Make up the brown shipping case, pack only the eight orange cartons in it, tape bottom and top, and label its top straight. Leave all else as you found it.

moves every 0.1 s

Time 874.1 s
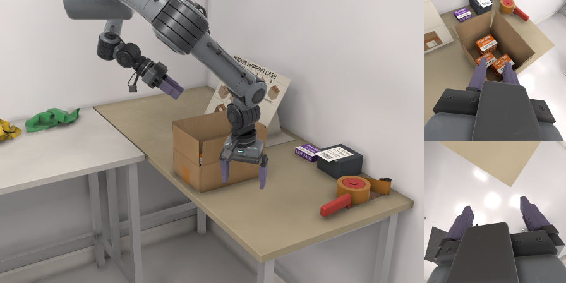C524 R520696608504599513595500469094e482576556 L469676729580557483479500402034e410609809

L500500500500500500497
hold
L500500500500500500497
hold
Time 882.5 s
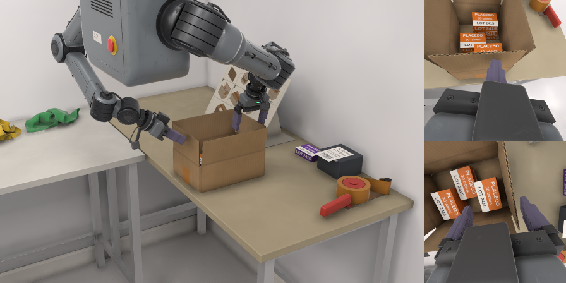C524 R528704728487596524587500549094e539624640 L474705699578557525531500405000e375636733

R491500495 L511498506
R489499494 L513501507
R487500492 L515504508
R484502491 L518507509
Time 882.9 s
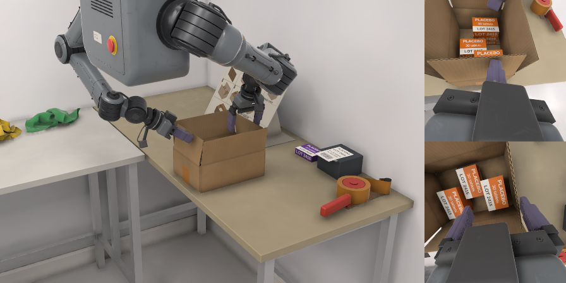C524 R523704725487596524587499549094e540627637 L480706703578557526531500405000e378637734

R482504490 L518513509
R480506490 L517517509
R480510489 L512519506
R480513490 L507519503
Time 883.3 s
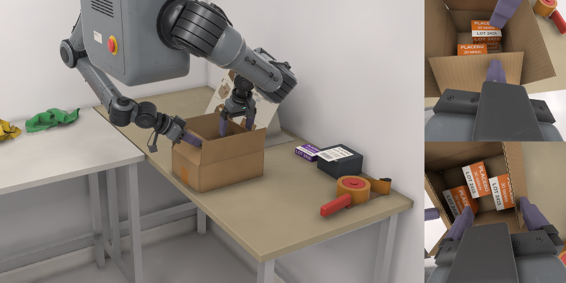C524 R515707721488596524587499548094e540631633 L487712706578557526531500405000e382640734

R481516490 L504518501e509507499
R483518491 L503517501
R487520493 L503516501
R488521494 L502515500
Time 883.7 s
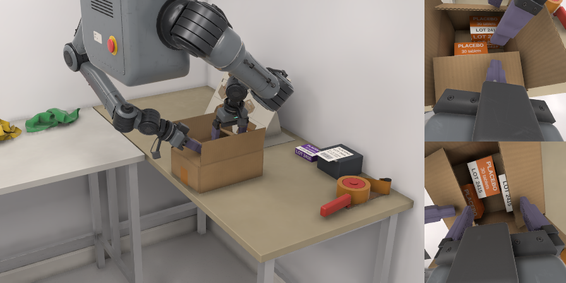C524 R509714718488596524587499549094e538636630 L489718708578557526531500405000e385643733

R491521495 L501512499
R494520496 L500509500
R496518498 L499506500
R497515499 L497503499
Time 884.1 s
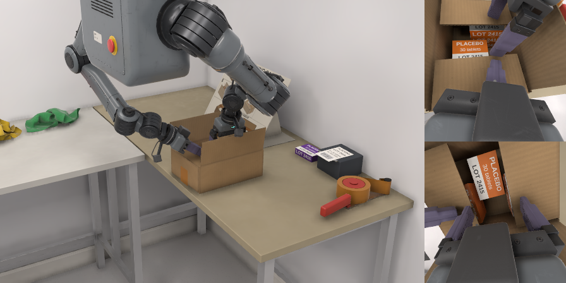C524 R507722717487596524587499549094e535639629 L489721708578557526531500405000e386644733

R498509499 L480495498
L459488497
L450484497
L452483498
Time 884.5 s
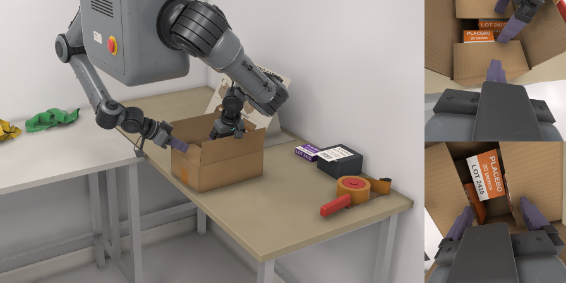C524 R507723717487596524587499549094e535639629 L473715707578558525531500405000e378636735

L460485503500502501500
L469488508501506502500
L480492511501511502500
L487495511501515503500
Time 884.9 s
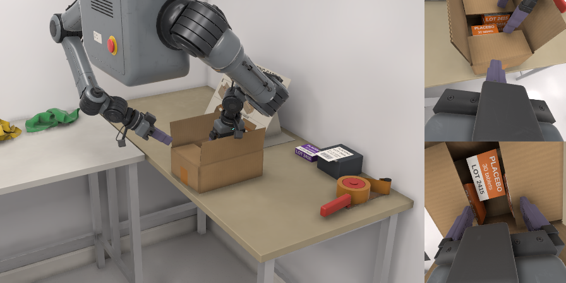C524 R507723717487596524587499549094e535639629 L460711710579560516519502402000e373622742

L491496513501517505500
L492496514501517505500
L493496516501517505500
L493497516501518505500
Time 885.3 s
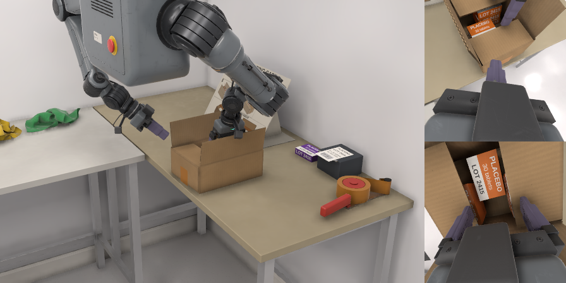C524 R507723717487596524587499549094e535639629 L457709717575566497492504400000e375605752

L493497516501517505500
L492497516500517505500
L492496516500517505500
L491496516501517505500
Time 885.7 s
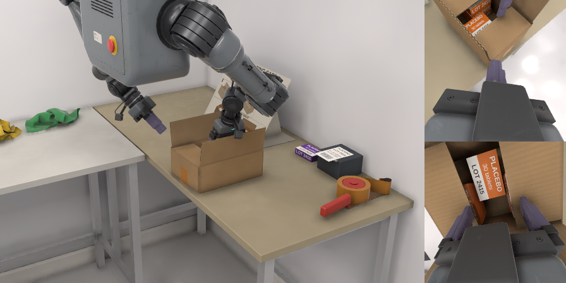C524 R507723717487596524587499549094e535639629 L454707724567571479466503406000e376591756

L492497516501517505500
L494497516501517505500
L496498515501517505500
L498498515501517505500
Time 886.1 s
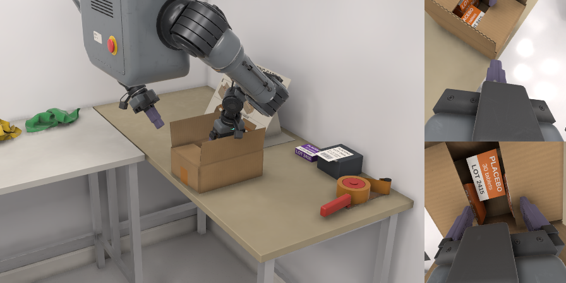C524 R507723717487596524587499549094e535639629 L451706731554576464443501418000e377585757

L507498519501513504500
L517499523500507502500
L529500524500503501500
L539502524
